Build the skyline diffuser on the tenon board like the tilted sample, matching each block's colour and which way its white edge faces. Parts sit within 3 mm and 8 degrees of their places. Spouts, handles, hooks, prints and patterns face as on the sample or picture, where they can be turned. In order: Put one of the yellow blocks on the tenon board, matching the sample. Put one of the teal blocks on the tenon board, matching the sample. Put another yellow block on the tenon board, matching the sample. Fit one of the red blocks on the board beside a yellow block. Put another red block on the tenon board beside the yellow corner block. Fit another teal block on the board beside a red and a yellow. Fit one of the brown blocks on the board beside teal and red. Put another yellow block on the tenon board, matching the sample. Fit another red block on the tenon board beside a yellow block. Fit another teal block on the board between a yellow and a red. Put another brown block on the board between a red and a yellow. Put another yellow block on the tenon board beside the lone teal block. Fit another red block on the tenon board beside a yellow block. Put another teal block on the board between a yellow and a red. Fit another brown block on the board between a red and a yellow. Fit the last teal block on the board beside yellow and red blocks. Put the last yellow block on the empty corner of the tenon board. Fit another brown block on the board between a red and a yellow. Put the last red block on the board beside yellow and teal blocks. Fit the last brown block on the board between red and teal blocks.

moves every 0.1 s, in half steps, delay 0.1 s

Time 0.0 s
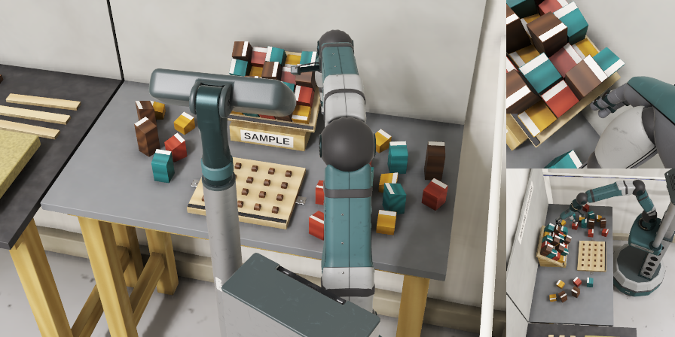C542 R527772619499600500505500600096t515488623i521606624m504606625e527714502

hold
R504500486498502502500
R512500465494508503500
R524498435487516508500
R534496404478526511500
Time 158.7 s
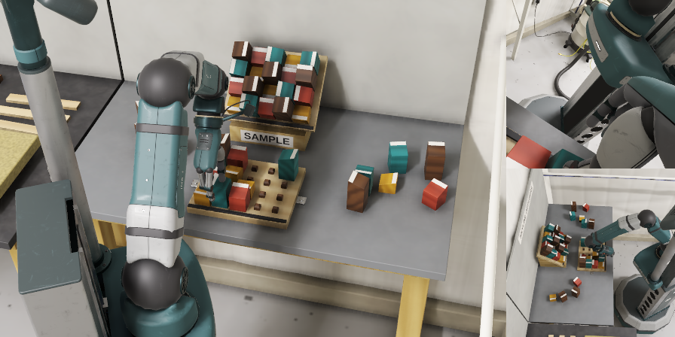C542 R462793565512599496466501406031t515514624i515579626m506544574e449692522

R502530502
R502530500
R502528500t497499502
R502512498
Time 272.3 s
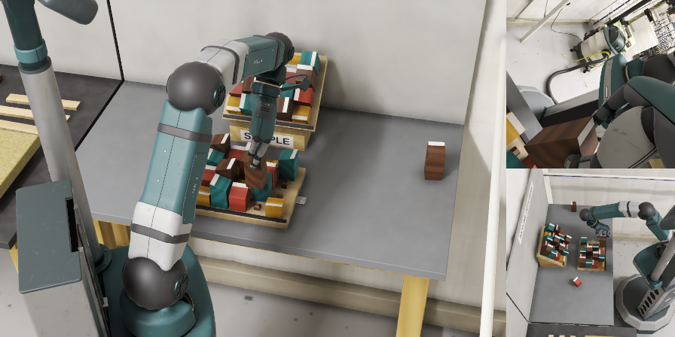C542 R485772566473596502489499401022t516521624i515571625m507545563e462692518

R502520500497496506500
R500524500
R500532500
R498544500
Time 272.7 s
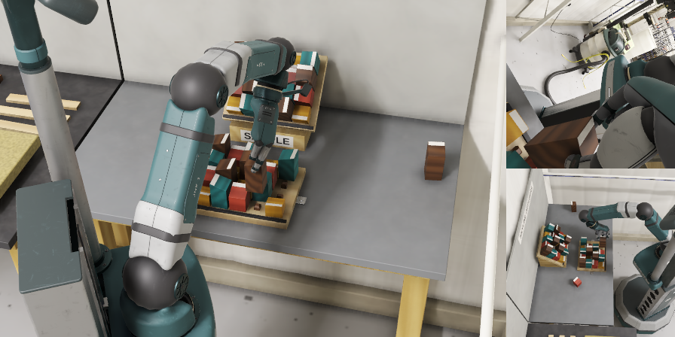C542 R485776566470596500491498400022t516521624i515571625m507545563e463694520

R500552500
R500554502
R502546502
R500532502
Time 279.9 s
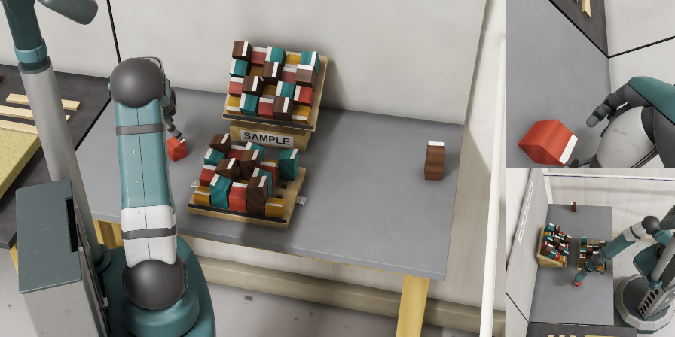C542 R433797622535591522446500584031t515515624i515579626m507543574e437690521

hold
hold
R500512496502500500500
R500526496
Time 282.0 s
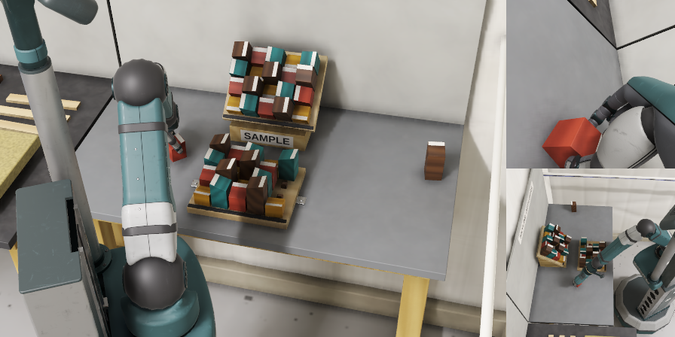C542 R433807622531593518453499588022t515520624i515571625m507543570e437695527

R504498502491534525500
R504498502493530521500
R504500500496524518500
R504500500499514510500
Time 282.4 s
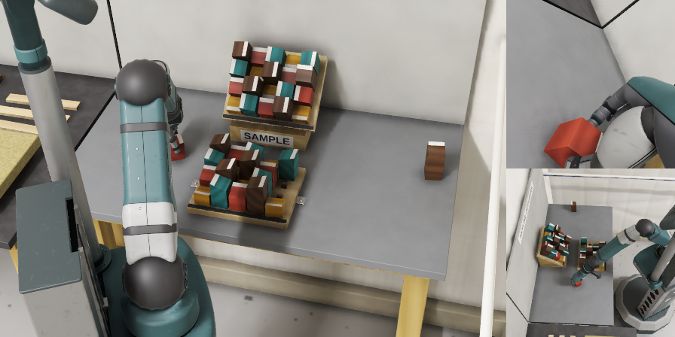C542 R433807623516599505475500597022t515520624i515571625m507544569e438696528

hold
hold
hold
R500500500499508506500
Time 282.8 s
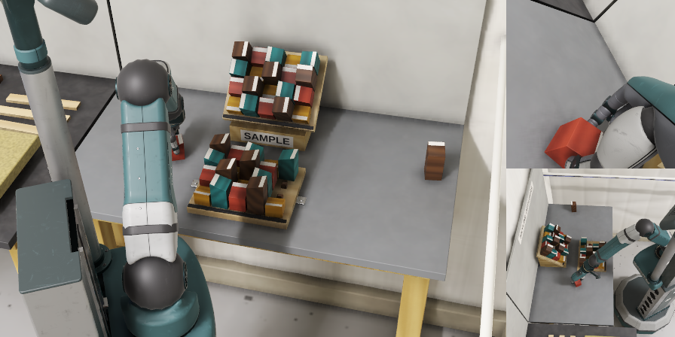C542 R434807623511599502483500599022t515520624i515571625m507544569e438696528

R502500500499516512500
R502500500499514510500
Rt501505499
hold
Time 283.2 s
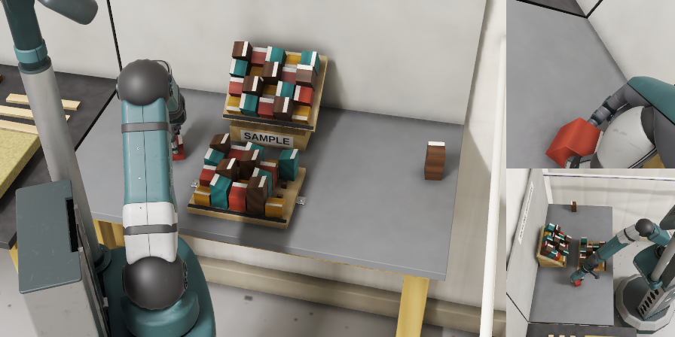C542 R434807623505600501491500600022t515520624i515571625m507544569e439696528

hold
R500498498t502509499i501491499
R500494498t502515497i502486497m500500498
R502476500495508505500t502517497i502483496m500500497
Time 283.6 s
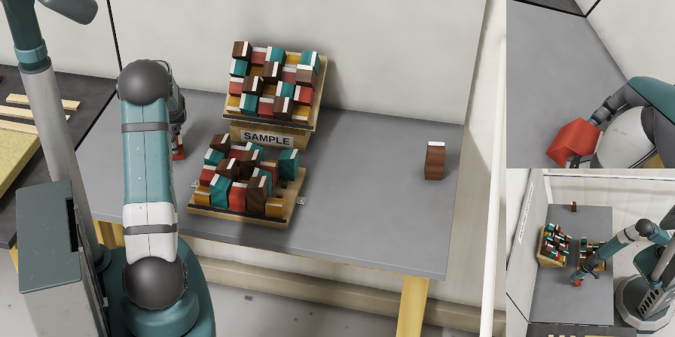C542 R434807623505600501491500600022t516520624i515571625m507544569e439696528

R504456500491518511500
R512432498485534520500m500500497
R521416493478550530500m500500497
R534416484474564533500
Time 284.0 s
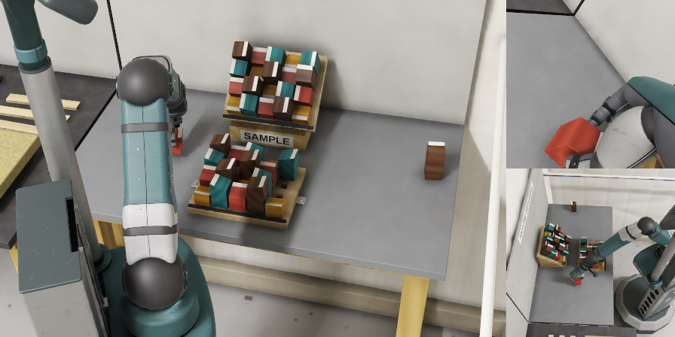C542 R434801622499600496500504600021t516521624i515571626m507544566e439693524

R543428477472568531500
R552444468472570529500
R559458463472574527500
R562472459473576525500
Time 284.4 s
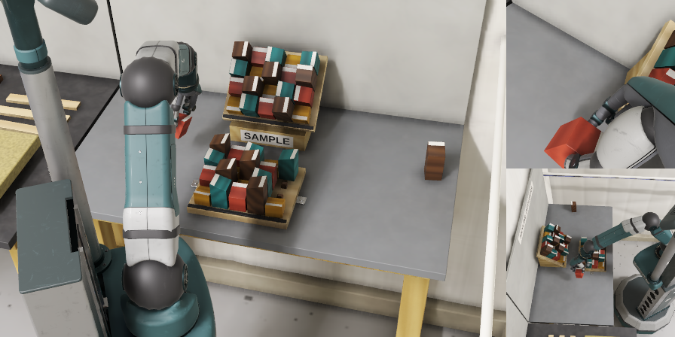C542 R441784617469594484545529584021t516521624i515571626m507544563e443689519

R562484457473576521500t500516497m500501499
R562488455473576519500
R560490455474576517500
R558490455472578513500
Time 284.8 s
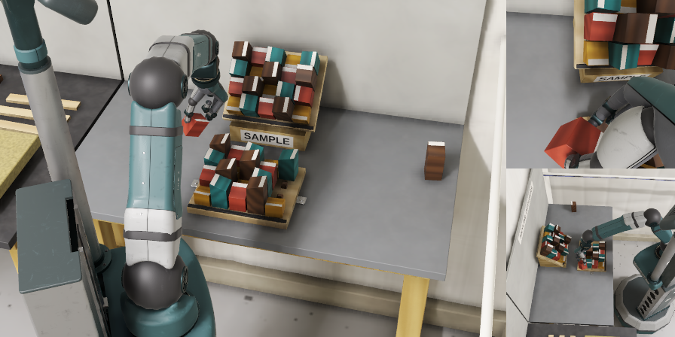C542 R453778609447584491575551542021t516521624i515571626m507545562e447688516

R556490455472578511500
R556488455471578508500
R554488454469578506500
R552488454469578502500
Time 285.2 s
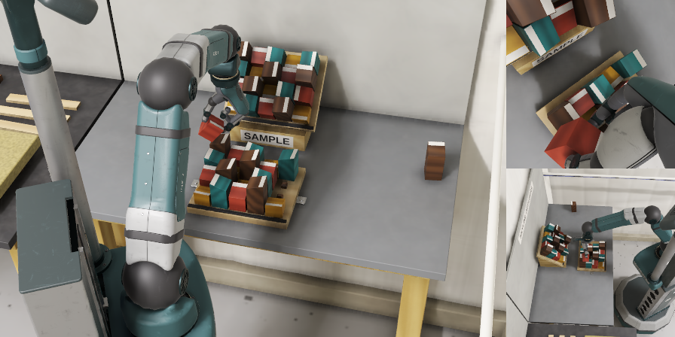C542 R464776600440580508579560486021t516521624i515571626m507545562e451687515

R550488456470578500500
R550486456468576498500
R550486456466576496500
R550486456465576492500
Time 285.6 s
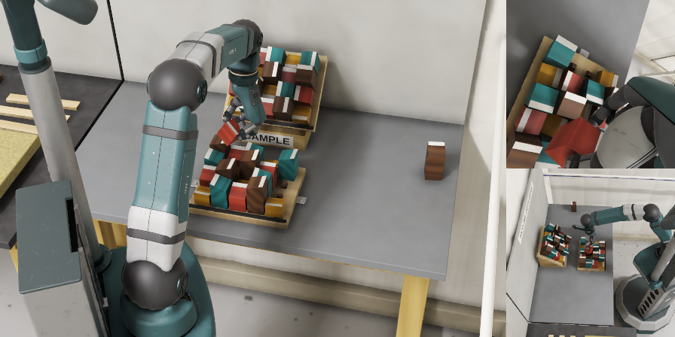C542 R476773591449583522555552434021t516521624i515571626m507545562e455688515

R552486456463574489500
R554488456463572489500
R556494457463570487500
R554510456462568485500
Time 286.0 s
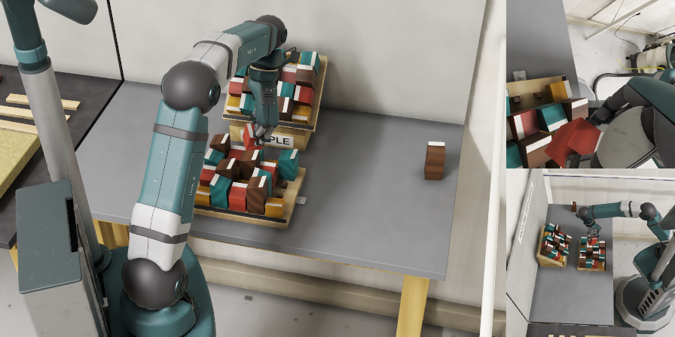C542 R488770582468592523513528405021t516521624i515571626m507545562e461691518

R551528460462562485500
R533540476469546486500
R515540490479528489500
R500524498491512495500
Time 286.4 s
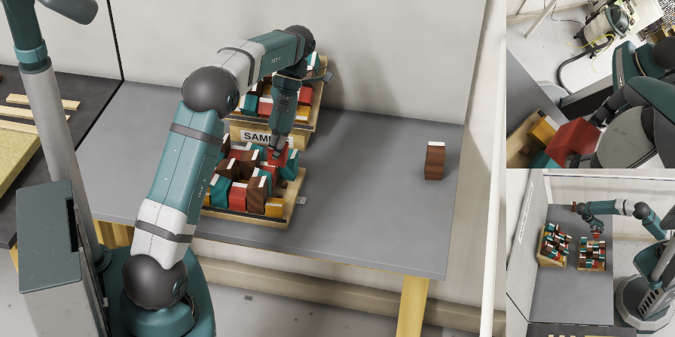C542 R499774573485598509472504404021t516521624i515571626m507545562e469698522

R498510500
hold
hold
hold
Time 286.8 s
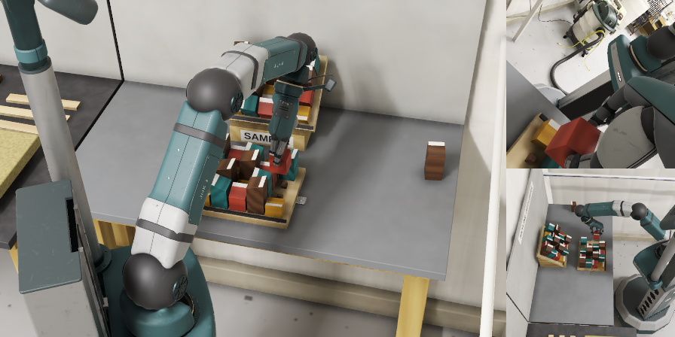C542 R499778573488599505467501406021t516521624i515571626m507545562e470700524

hold
R500500502500496504500
R501504504499494506500
R502508502501496504500
R500510500
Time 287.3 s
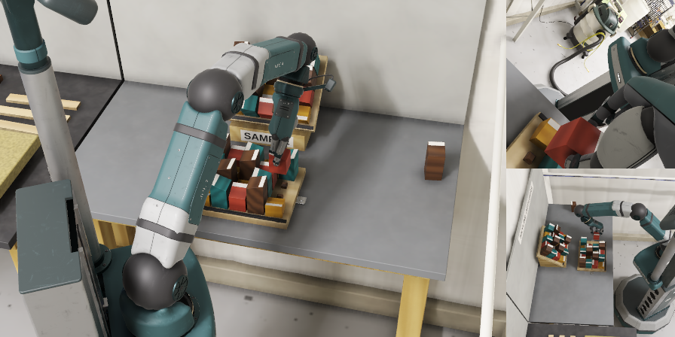C542 R499778573486599505469500405021t516521624i515571626m507545562e470701525

R500516498
R500524500500500500500
R500538502
R498546502t500517496
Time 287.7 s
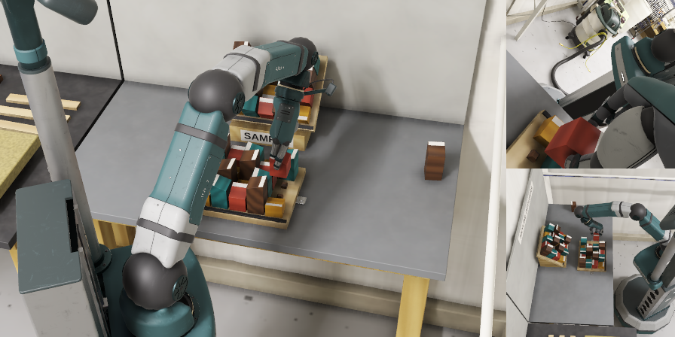C542 R499781573485599505470500405021t516521624i515571626m507545562e470702525

R498550500
R500550498
R500550498
R498548498
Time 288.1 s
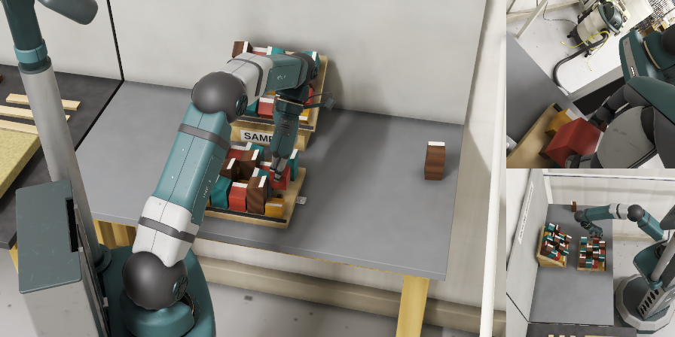C542 R499792574485599505470500405021t515521624i515571626m507545562e472705528

R498538498
R498524500
R500512500
R500504500
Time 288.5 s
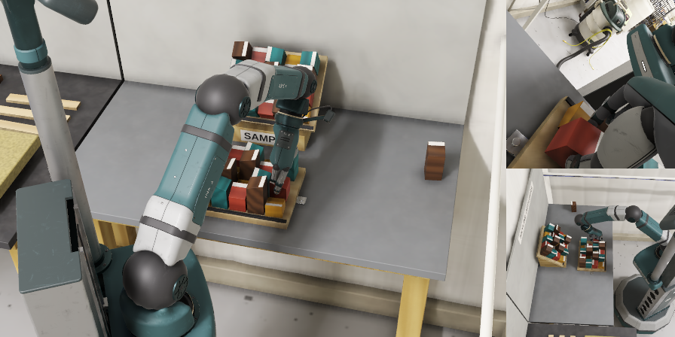C542 R499800573485599505470500405021t515521624i515571626m507545562e473707530

hold
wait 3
R498498500
hold
hold
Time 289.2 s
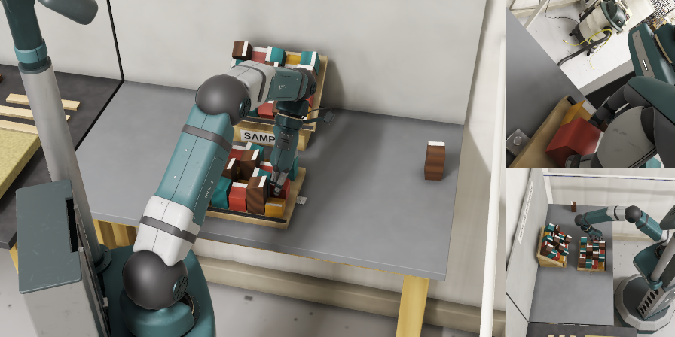C542 R499801573485599505470500405021t515521624i515571626m507545562e473708530

hold
R500500500t502526493i504474492m500500501
R500504500t504536486i506464485
R500510500t504537486
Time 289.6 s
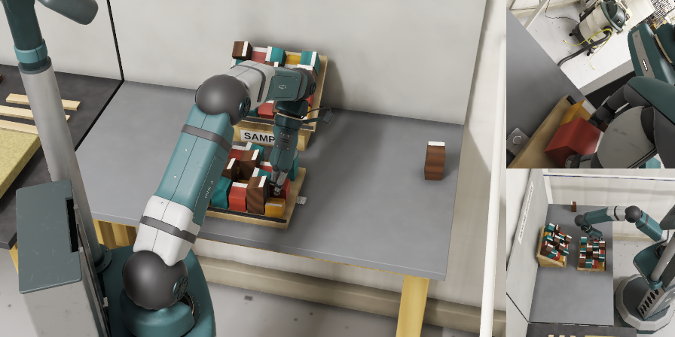C542 R498801573485599505470500405021t515522624i516570626m507545563e473708530

R500516500t504538485i506463484
R500522500t504537486
R500524500
R500520500
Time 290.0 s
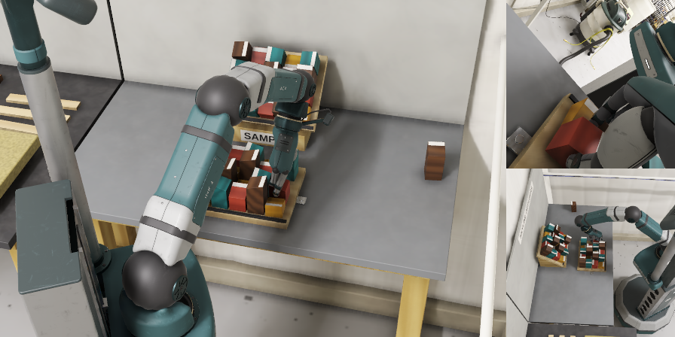C542 R498802573485599505470501405020t515523624i514570625m507545563e473708530

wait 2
R500508500t503529491i505471490
R500502500t501510498i502490498
R500500500t500499500i500501500
R500496500
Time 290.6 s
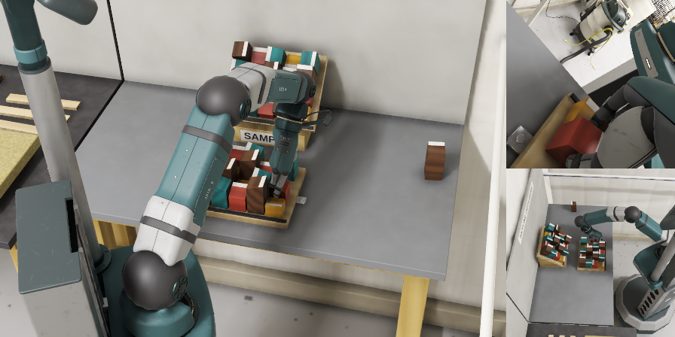C542 R498803574485599505470500405021t515522624i514571625m507545563e473709531

R500478500t500498500i500502500
R506456501504496502500t500496500i500503500
R534448504519484510500t500492500i500508500m500499505
R568454506536468517500t500494500i501506500m500500506
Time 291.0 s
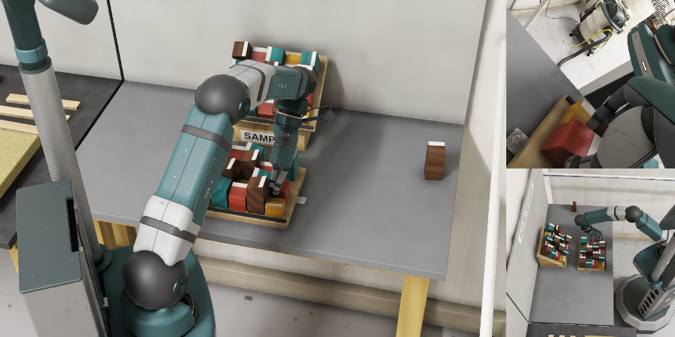C542 R499800574485599505471500404024t515520624i514574626m507545563e472707529

R588472509548456518500t500497500i501503500m500500506
R591488511551446514500m500500506
R589496515551438508500t500501500
R585500515550434502500m500499504
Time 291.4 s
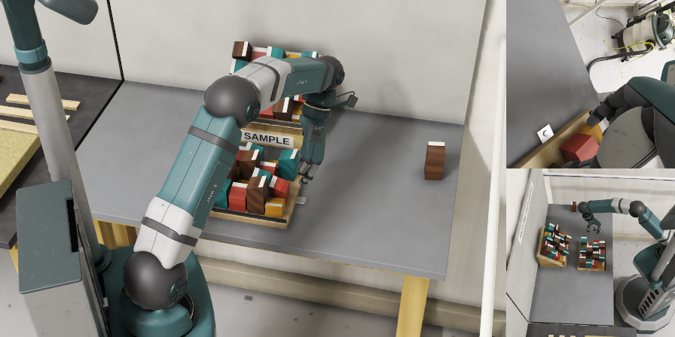C542 R514791576468591527498528404033t515514624i515580626m507545570e478703522

R579500516547432496500
R572500517541428491500
R570500519536426486500
R568500519532424484500
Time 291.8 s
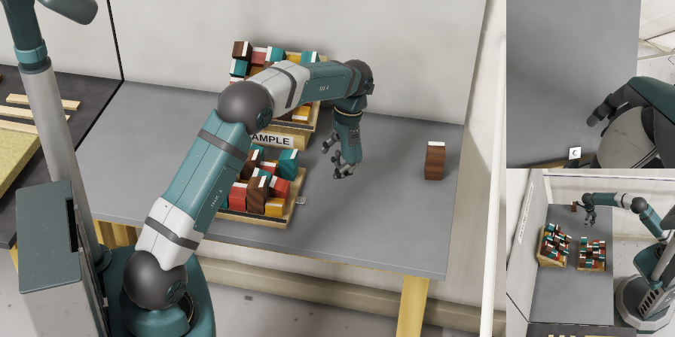C542 R531791580452580536541557429032t515515624i515580626m507544574e483703518

R566498518529424479500
R564496518525424475500
R562496520522424470500
R560498520516424468500
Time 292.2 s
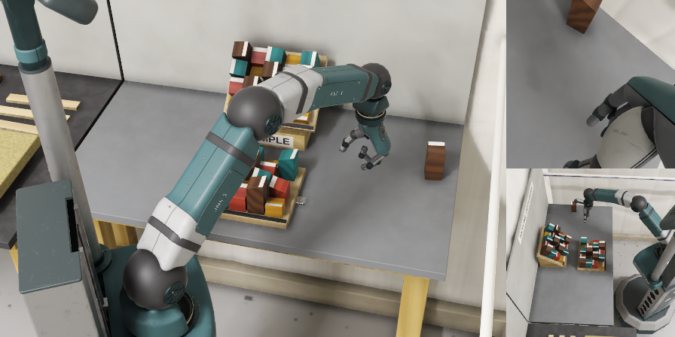C542 R543790583446580525573560468032t515515624i515580626m507544574e487705516

R558498519512424465500
R558496519509424463500
R556496519505426460500
R556496519501428458500
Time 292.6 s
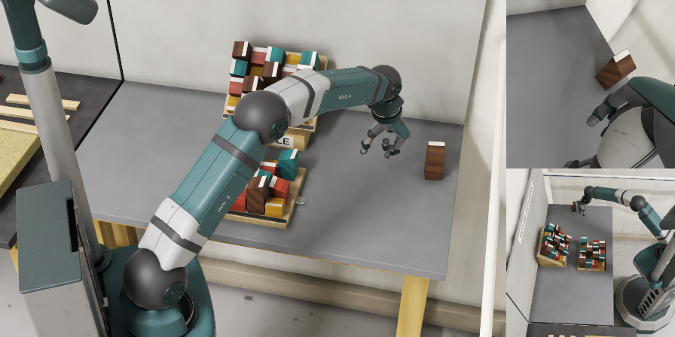C542 R557790586459591504589538526032t515515624i515580626m507544574e490708516

R556496517498430453500
R558496517494430451500
R560498518490434450500
R562498518488438448500
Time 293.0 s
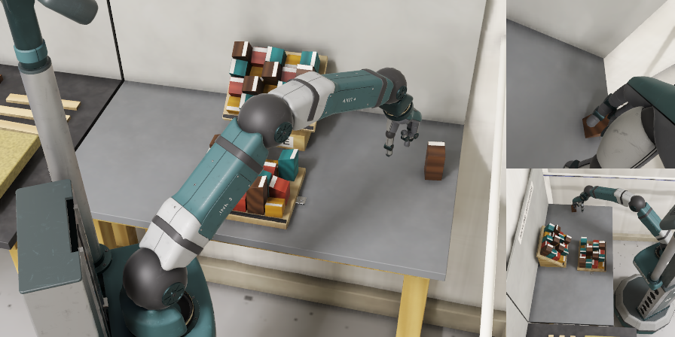C542 R569789589488599491575516564032t515515624i515579626m507544574e492710516

R566500516487440446500
R567500514484446448500
R557500513487460458500
R541500509491476473500
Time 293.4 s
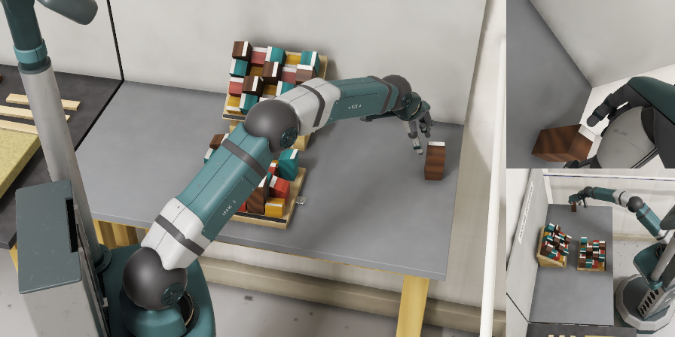C542 R586789593535593485539500592032t515515624i515579626m507544574e495714518

R522500505496488485500
hold
hold
hold
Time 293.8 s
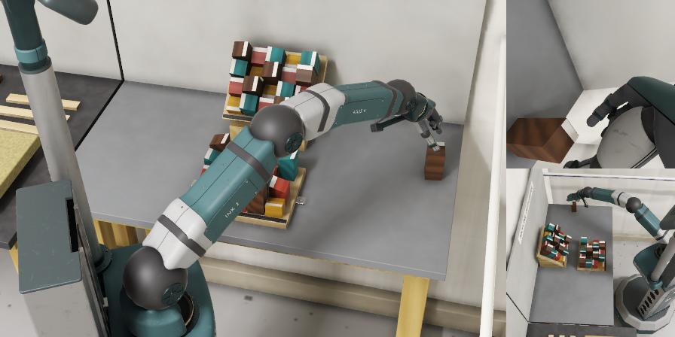C542 R592788594548586486528500596032t515515624i515579626m507544574e497717518

R500512498
R502526498500502502500
R502538500
R500538500
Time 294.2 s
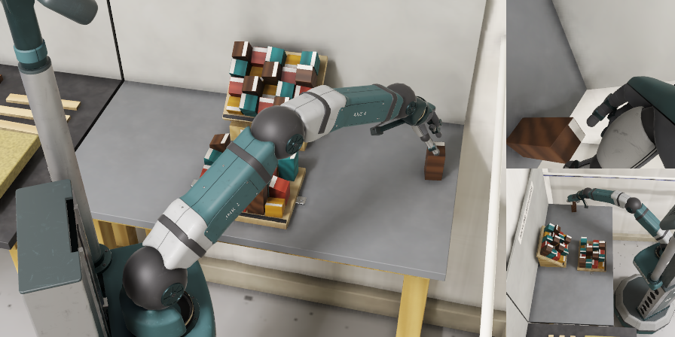C542 R592792594548587486529500596032t515515624i515579626m507544574e497718519

R498532500
R498522500t500505500i500495500
hold
Ri500494500
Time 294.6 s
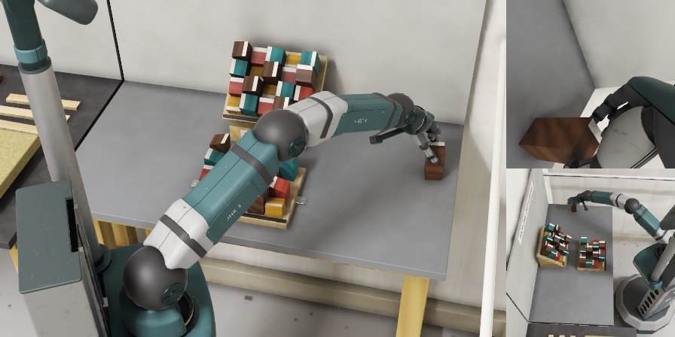C542 R592798594547587486529500596030t515515624i515579626m507544574e498721520

Rt500504500i500494500
Ri500494500
Rt500499500i500498500
Rt500503500i500496499m500500498
